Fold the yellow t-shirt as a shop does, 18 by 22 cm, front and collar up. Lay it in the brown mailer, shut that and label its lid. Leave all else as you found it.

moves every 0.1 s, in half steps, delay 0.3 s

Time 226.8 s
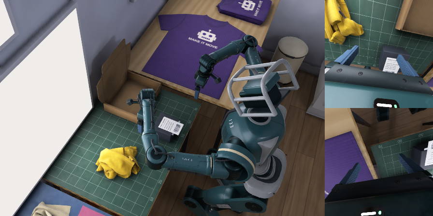C552 R568853556499600500455500410110e628809601 L497859504501600500545500589110e507814430

hold
B500501500
B500504500
B500509500
B500514500
B500519500
B500523500
B500527500
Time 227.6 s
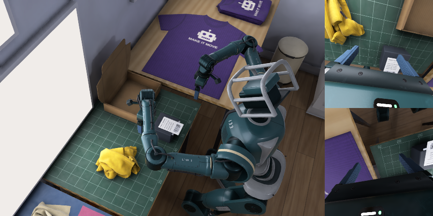C552 R567853555499600500455499410110e627809600 L497859502501600500545500589110e507814428

B500529500
B500533500
B500535500
B500537500
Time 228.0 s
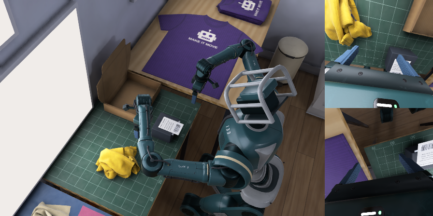C552 R563853547499600500455500410110e623809592 L493859494501600500545500589110e502814420

B500538500
B500539500
B500539500
B500539500
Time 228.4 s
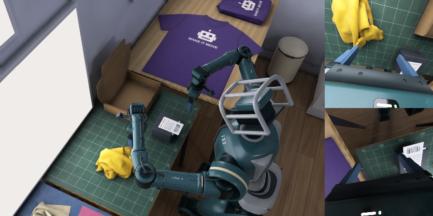C552 R556853534499600500455500410110e617809579 L486859481501600500545500589110e496814407

B500538499
B500536499
B500534500
B500531500
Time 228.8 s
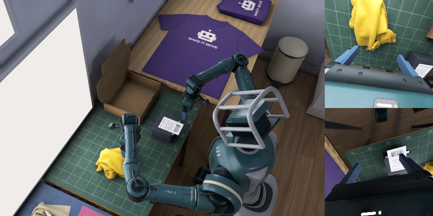C552 R549853519499600500455500410110e609809564 L479859466501600500545500589110e489814392

B500528500
B500524500
B500521500
B500517500
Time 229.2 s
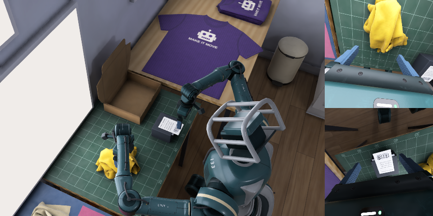C552 R542853506499600500455500411110e603809551 L472859453501600500545500589110e482814380

B500512500
B500507500
hold
hold
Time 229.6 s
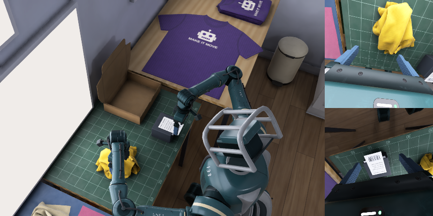C552 R538853498499600500455500411110e599809543 L468859445501600500545500589110e478814372

hold
E509501
E530504
E551507
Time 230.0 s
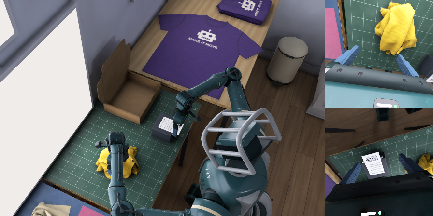C552 R538853497499600500455500411110e598809541 L467859444501600500545500589110e477814370

E558508
E543506
hold
hold
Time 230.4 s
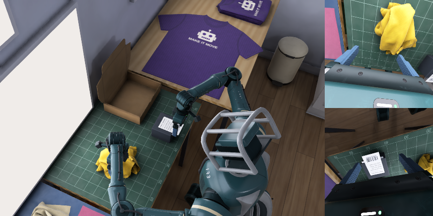C552 R538853497499600500455500411110e598809541 L467859444501600500545500589110e477814370

hold
hold
hold
hold
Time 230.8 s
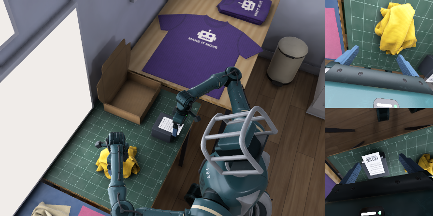C552 R538853497499600500455500411110e598809541 L467859444501600500545500589110e477814370

L504504504504502500494
L509508509510506502478
L514516515515512504500
L519522520520514504476
L521524523523516502500
L521522525523516502479
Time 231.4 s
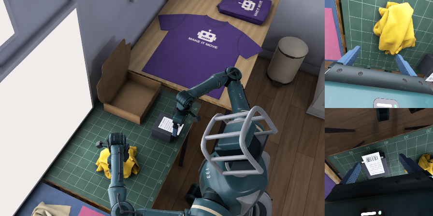C552 R538853497499600500455500411110e598809541 L468859445500600503547497588098e477815369

L521522525524516504500
L523522524524516504478
L522522522524516504500
L522522522522516504478
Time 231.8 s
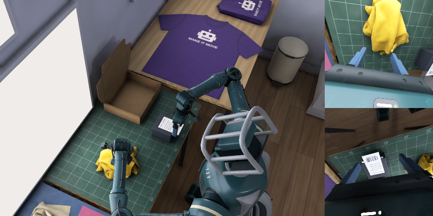C552 R538853496499600500455500411110e598809541 L472864449499598519557485581065e477820365

L522522522521516503500
L522520522521516503488
L518516518519514502500
L513510512514510502500
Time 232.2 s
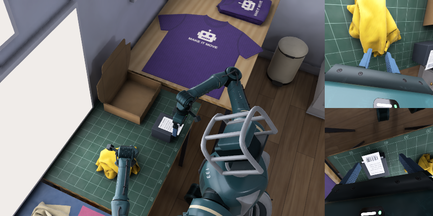C552 R538853497499600500455500411110e598809541 L477869454500594535566474570034e478826360

L505506506
hold
hold
hold
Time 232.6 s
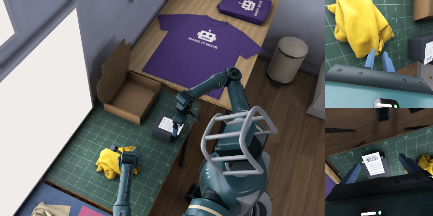C552 R538853497499600500455500411110e598809541 L481872458503588547573466559022e479831357

L502506504
L502514508
L500522513
L501524515
L502524517
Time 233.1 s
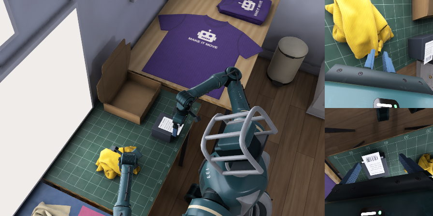C552 R538853497499600500455500411110e598809541 L481873459503588548573466559022e479832357

L502524517
L501522515
L501518511
L500510504
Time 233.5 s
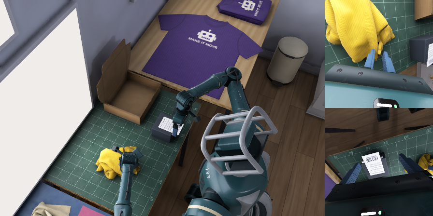C552 R538853497499600500455500411110e598809541 L482877462503588548573465559022e479834360

L501504502
hold
hold
L500500500500500500478
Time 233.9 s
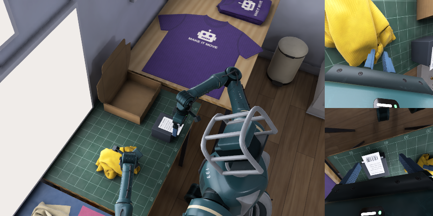C552 R538853497499600500455500411110e598809541 L482881464503588548573466559022e480836362

hold
hold
hold
hold
hold
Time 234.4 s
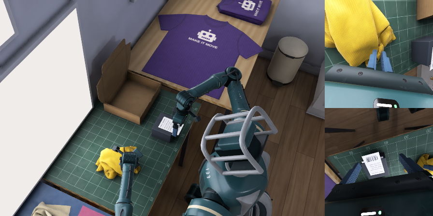C552 R538853497499600500455500411110e598809541 L482881464503588548573466559008e480836362

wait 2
L500492500e497490499
L500484500e496484500
L500474500
L500470500
L498460501
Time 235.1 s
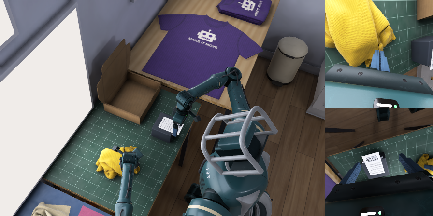C552 R538853497499600500455500411110e598809541 L482881464503588548573466559002e480835362

L498454501
L497446499
L497438499
L497436499
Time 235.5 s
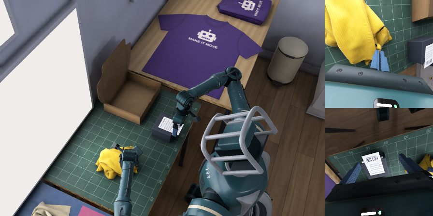C552 R538853497499600500455500411110e598809541 L482874464503588548573466559002e479832362

L497432499
L496432497
L496432497503500501500
L497432499507500501500e497470495
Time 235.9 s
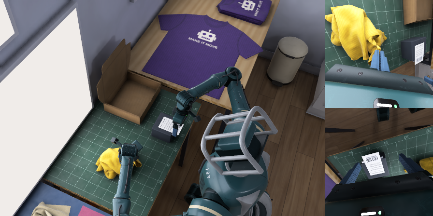C552 R538853497499600500455500411110e598809541 L481862464503588548573466559002e478826363

L496430500513498503500e498470487
L495432498514498502500
L493430499515500504500
L493432499515500504500
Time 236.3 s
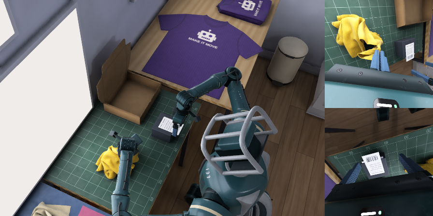C552 R538853497499600500455500411110e598809541 L480848463502587550573465558002e477820363

L495430498514500502500
L494430496514498502500
L493430495513498504500
L493428495513500504500
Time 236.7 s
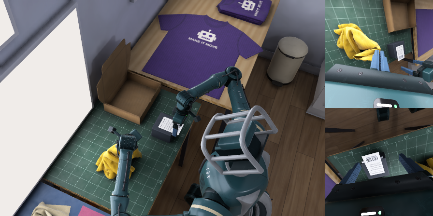C552 R538853497499600500455500411110e598809541 L479833463500581559574461555002e477816361

L493428495515500504500
L492430493514498502500e503474487
L492432493514498502500
L492428493515500504500
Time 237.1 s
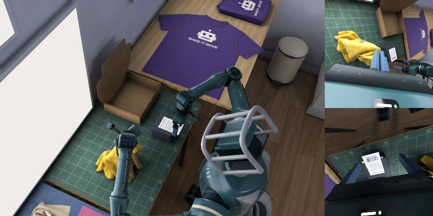C552 R538853497499600500455500411110e598809541 L478818462498575566574457551002e477812359

L491428491515500504500
L490430489513500504500
L491430491513498504500
L491434491513498503500
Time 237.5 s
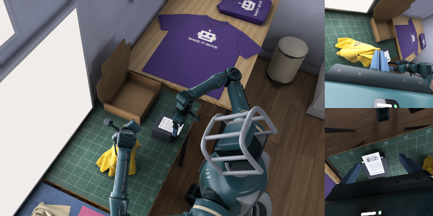C552 R538853497499600500455500411110e598809541 L476803461496567574575453547002e477807357

L493434490514500502500
L493442490513500503500
L492448493511500504500
L493456495510500502500
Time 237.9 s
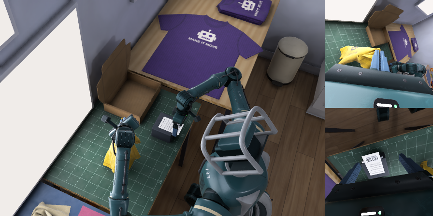C552 R538853497499600500455500411110e598809541 L474789459494560580576451543002e478803356

L495466494507500501500
L495472494505498502500
L498478496
L499488498503500501500
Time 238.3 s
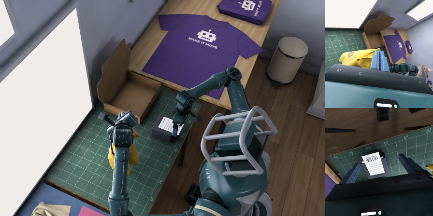C552 R538853497499600500455500411110e598809541 L473778457493553584577449539002e478800356

hold
hold
hold
hold
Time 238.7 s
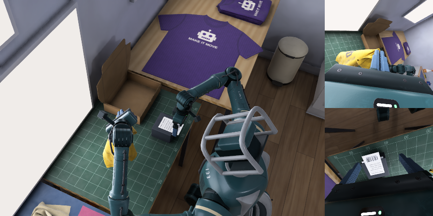C552 R538853497499600500455500411110e598809541 L472773456492551586577449538002e479799356

hold
hold
E500491
E500471
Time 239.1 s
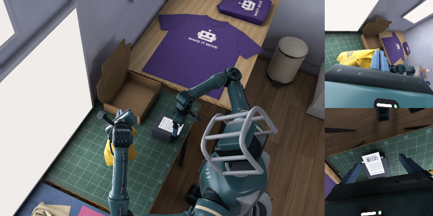C552 R538853497499600500455500411110e598809541 L472773456492551586577448538002e479799356

E500449
E500442
E500455
hold
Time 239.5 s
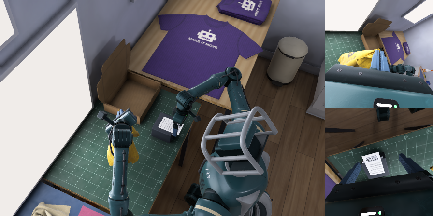C552 R538853497499600500455500411110e598809541 L472773456492551586577448538002e479799356

hold
hold
hold
hold
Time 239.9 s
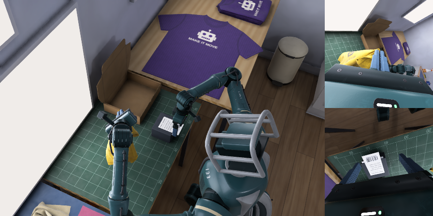C552 R538853497499600500455500411110e598809541 L472773456492551586577448538002e479799356

hold
hold
hold
hold
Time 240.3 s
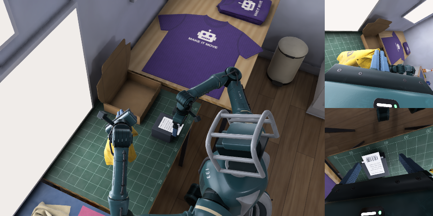C552 R538853497499600500455500411110e598809541 L472773456492551586577448538002e479799356

hold
hold
hold
hold
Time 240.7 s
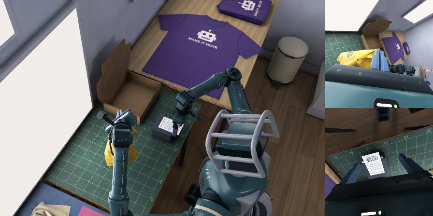C552 R538853497499600500455500411110e598809541 L472773456492551586577448538002e479799356

hold
hold
hold
hold
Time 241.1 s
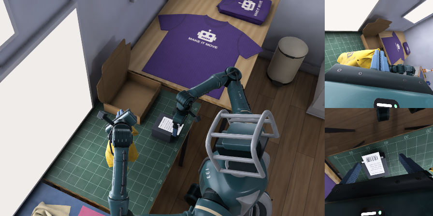C552 R538853497499600500455500411110e598809541 L472773456492551586577448538002e479799356

hold
hold
hold
hold
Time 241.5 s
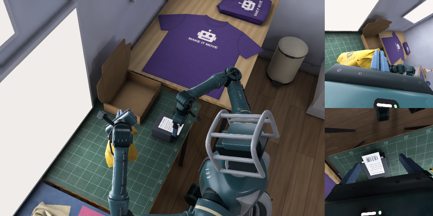C552 R538853497499600500455500411110e598809541 L472773456492551586577448538002e479799356

hold
hold
hold
hold
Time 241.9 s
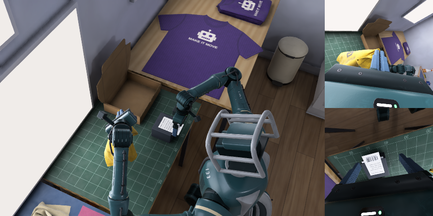C552 R538853497499600500455500411110e598809541 L472773456492551586577448538002e479799356

hold
hold
hold
hold
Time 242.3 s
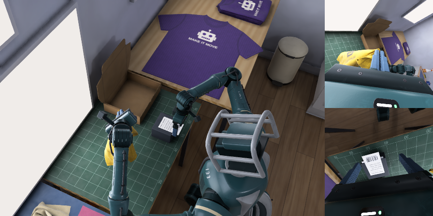C552 R538853497499600500455500411110e598809541 L472773456492551586577448538002e479799356

hold
hold
hold
hold
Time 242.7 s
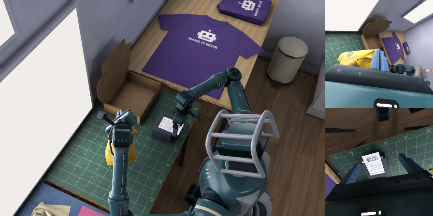C552 R538853497499600500455500411110e598809541 L472773456492551586577448538002e479799356

hold
R500500500500500500495 L501490497e503488496
R500500500500500500484 L500478496
L500460491
R500500500500500500484 L499450489
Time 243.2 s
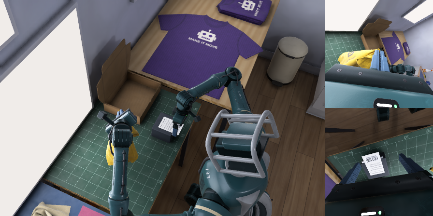C552 R538853497499600500455500411110e598809541 L472773456492551586577448538002e479799356

L498442487
R500500500500500500486 L498442487
L498444487
R500500500500500500486 L500444487
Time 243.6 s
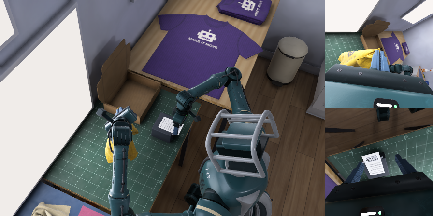C552 R538853497499600500455500411085e598809541 L472766454492551586577448538002e480794357

L500444487
R500500500500500500486 L498442487
L498444487
R500500500500500500493 L498446487
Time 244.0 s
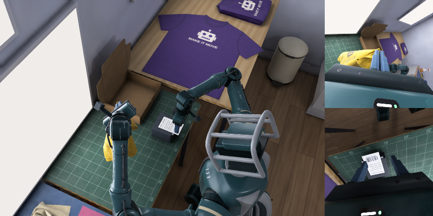C552 R538853497499600500455500411063e598809541 L471755452492551586577448538002e482787360

L498456492
L499470494
L498486496
hold
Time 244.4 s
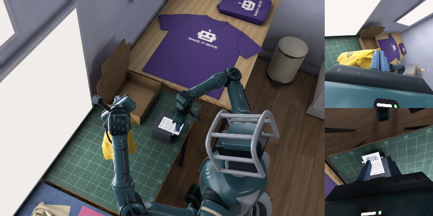C552 R538853497499600500455500411044e598809541 L471743449492551586577448538002e486778363

hold
hold
hold
hold
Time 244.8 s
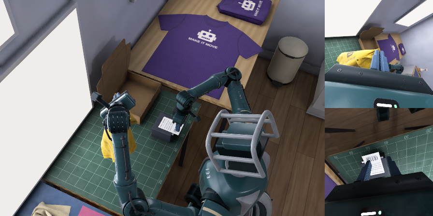C552 R538853496499600500455500411044e598809541 L471739448492551586577449538002e488775365

hold
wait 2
R497498499497502499500
R495496498493504499500
R491494496489506501500
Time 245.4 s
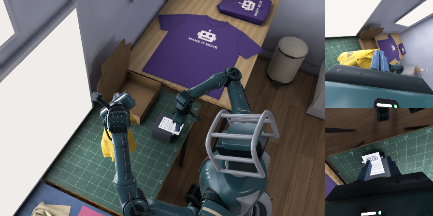C552 R538853497499600500455500411044e598809541 L471739448492551586577449538002e487775365

R491492496487508502500
R488490495485510501500
R485490492481510498500
R480488492479512499500
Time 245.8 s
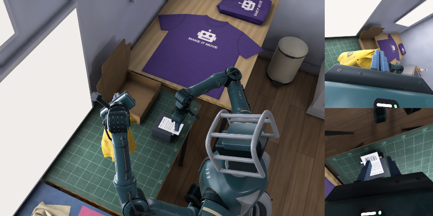C552 R536852496499600495452495412044e598810541 L471739448492551586577449538002e487775365

R479486490477514498500
R477484489475516499500
R474482488470518499500
R471480487469520500500
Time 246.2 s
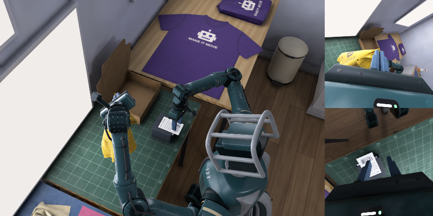C552 R533850494498598481446483418044e598810541 L471739448492551586577448538002e487775365

R471480487469520500500
R471482487469520500500
R469482487468520498500
R469482487468520498500
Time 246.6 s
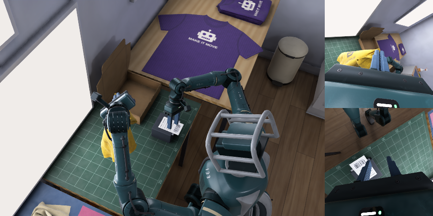C552 R527846492495592461435467431044e598812541 L471739448492551586577449538002e487775365

R469482487469520500500
R469484487469520500500
R469484487469520500500e500508500
R467484487469520500500e500506500
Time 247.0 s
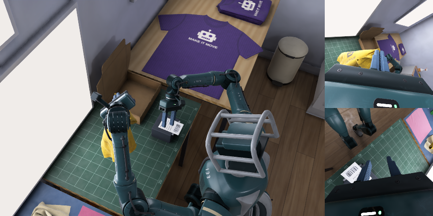C552 R521842489489580441426454450044e598814541 L471739448492551586577449538002e487775365

R467484487466520499500
R467488487466520499500
R467488487469520500500
R467488487469520500500
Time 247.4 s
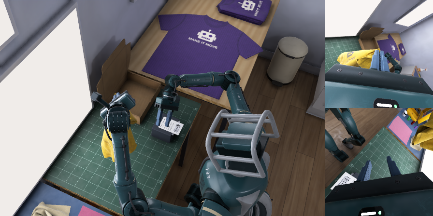C552 R514838486480565427421445473044e598816541 L471739448492551586577448538002e487775364

R467488487469520500500
R467490487468520498500
R466490486469520500500
R464490487469520500500
